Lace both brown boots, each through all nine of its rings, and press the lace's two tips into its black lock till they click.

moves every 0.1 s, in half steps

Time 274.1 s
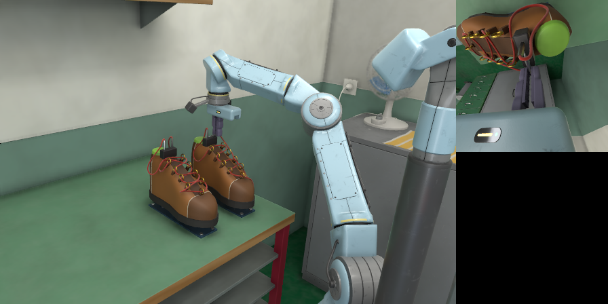C521 R496596529500600500429500570005e562568486

R507472507510492493500
R506464494514470491500
R503460483518446493500
R495462465518426496500
R491466452516414498500
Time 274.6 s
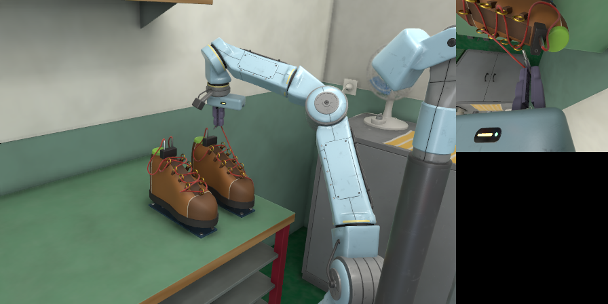C521 R496586524501599516404496529005e563561479

R488470446513410498500
R488472449511412500500
R487470445511410500500
R485470444511408500500
R484480445516406498500e535496498
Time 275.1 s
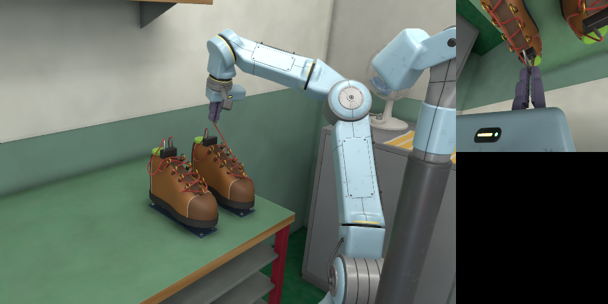C521 R493578509484596522416499446005e572556473

R485492449520408500500e538504510
R485512455523410500500e541512518
R484528459527412501500e541518527
R483536461530412501500e540526536
R484536456531412500500e533532541
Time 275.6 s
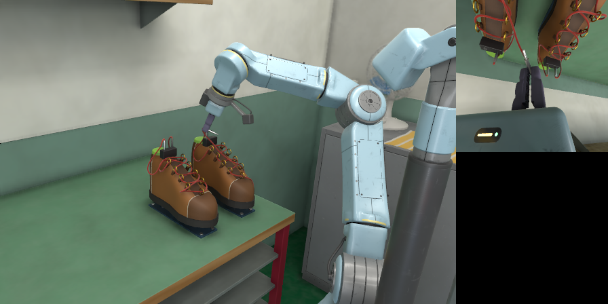C521 R488584497464590524486520403005e583560479

R484538456533412501500e526538545
R484538459530414501500e519542547
R487538462528418500500e513544547
R491538466527424501500e512546545
R511540489518442504500e524550544
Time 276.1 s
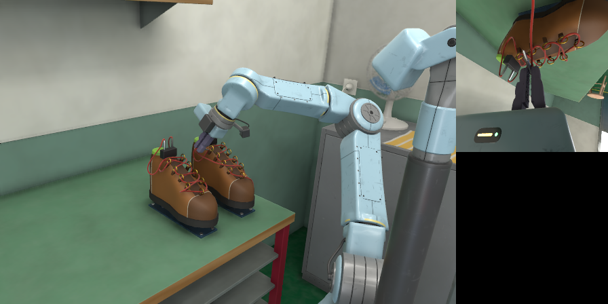C521 R485594487448584514555546430005e588571491

R531546511510462504500e543554542
R546548531501480504500e554556536
R547546538497492503500e555552526
R536534532e540538517
R520522522e524522510
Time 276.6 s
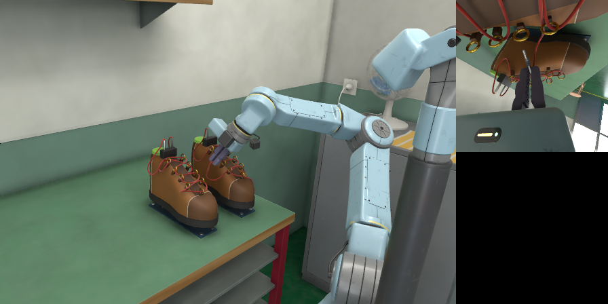C521 R495606494444582508562548438005e601585500

R509512511e510508504
Re503502500
R500500500500500500500
hold
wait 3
R501500504501500499500
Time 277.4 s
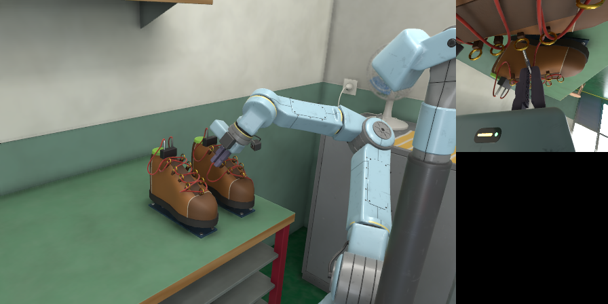C521 R496606495444582508562548438005e602586500

R506504508504504496500
R506506511508508491500
R503508511514510486500
R502510510518514481500
R503510508520514480500
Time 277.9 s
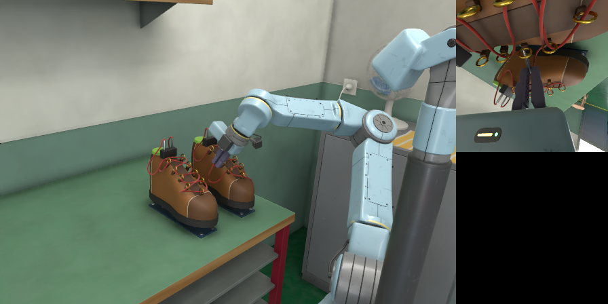C521 R497608498454586520562548438005e600578494

R504506510518512484500
R504504510514510489500
R507504510510508490500
R507502507
R507500507
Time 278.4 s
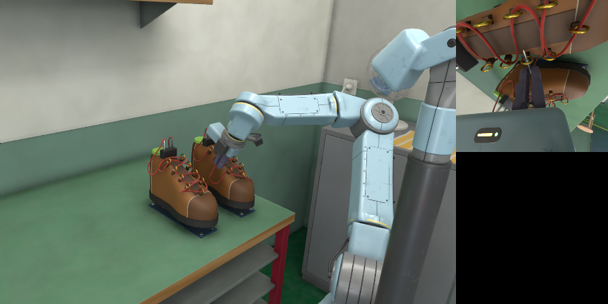C521 R498610500466588534563548439005e597569488

R507500507
R504502507
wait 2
R500500500
hold
R500500500500500500510
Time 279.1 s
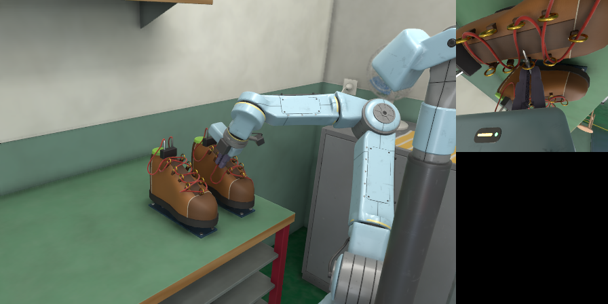C521 R500610501466588533563548438005e598570488

R501500499500500500506
hold
hold
R501498499500500500509
R508486494e507498499
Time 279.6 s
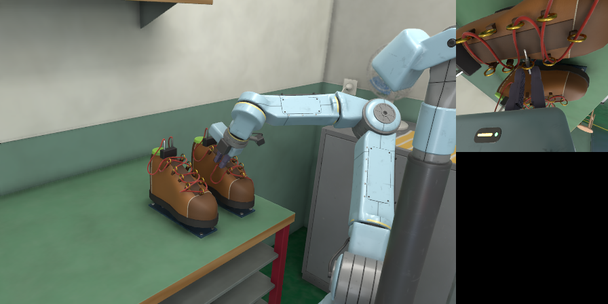C521 R500610501466588533563548438013e598570488

R520476491500500500512e520498494
R540488502494496506500
R550510515490494510500
R527528521490494510500
R494536517493494507500
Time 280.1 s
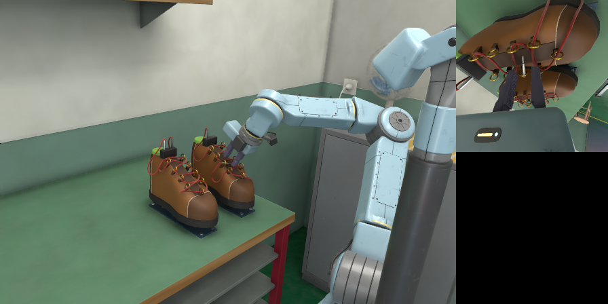C521 R508608502460587528562548438025e609576490

R487526510496496504500
R494506506
R490494510501500499500e486500506
R482488516503502497500
R486490511
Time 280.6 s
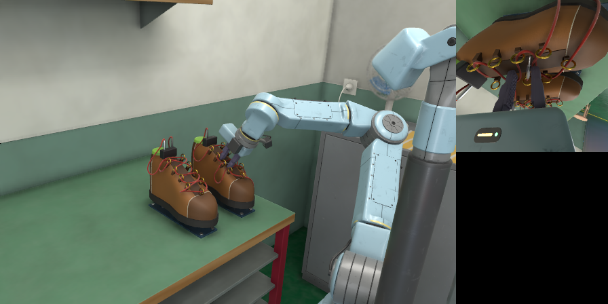C521 R505611506458587526562548438025e606578493

hold
R500498500
R501498499500500500475
R500500500
hold
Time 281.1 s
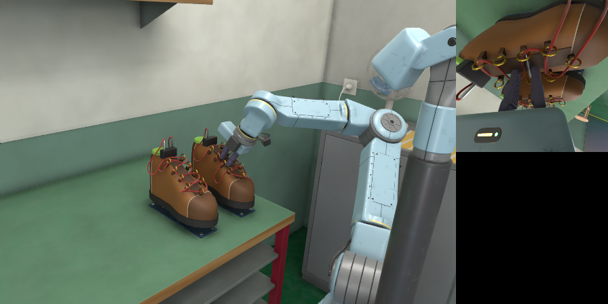C521 R504611507459587526562548438013e606578493

hold
hold
hold
hold
hold
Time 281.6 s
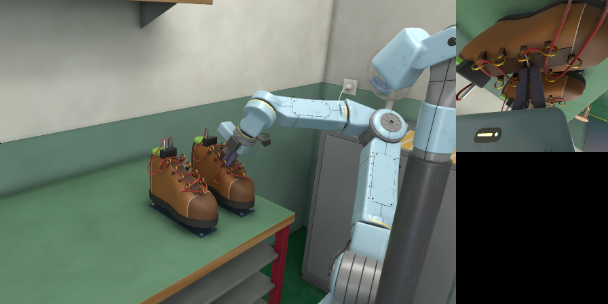C521 R504611507459587527562548438004e606578493

R503496497508534486500e469458472
R507494493517566474500
R504492490524558467500
R506492497525538463500e416420423
R507492501524526464500e423442436
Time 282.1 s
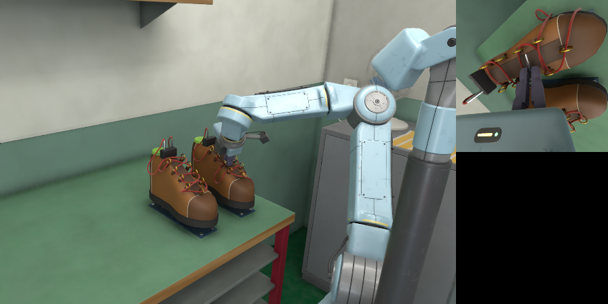C521 R505609505498586552545547424004e589559478

R511490503520520469500
R510480498513512479500
R508470497504506496500
R511458506492530517500
R509452514479562536500e506506508
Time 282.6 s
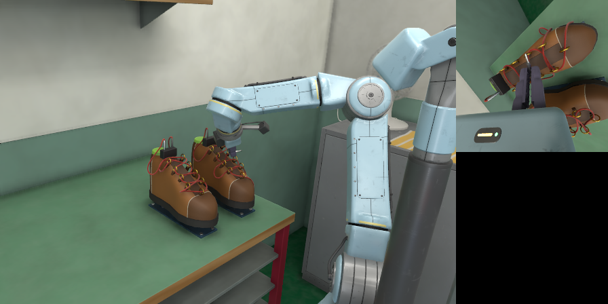C521 R508601506513585552528547416004e582552467

R496458521472574546500e497516528
R483464526472576548500e493522538
R472468529471574547500
R468472530471574547500
R469476531472576546500
